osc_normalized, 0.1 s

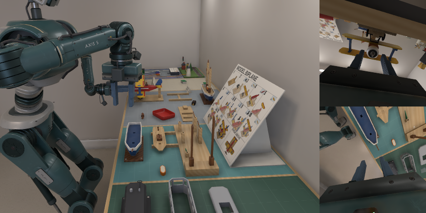R 372 -355 233, -2 1 -100, 95 -30 -3, 40. L 342 364 70, 100 -2 0, 2 100 0, 49. Base. Camera 430 -1140 500, 7 94 -34, 100 -8 -2

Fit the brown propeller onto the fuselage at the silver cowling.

[0.000, 0.000, 0.000, 0.000, 0.000, 0.000, 0.26, -0.011, 0.012, 0.067, 0.000, 0.000, 0.000, 0.11, 0.000, 0.000, 0.000]
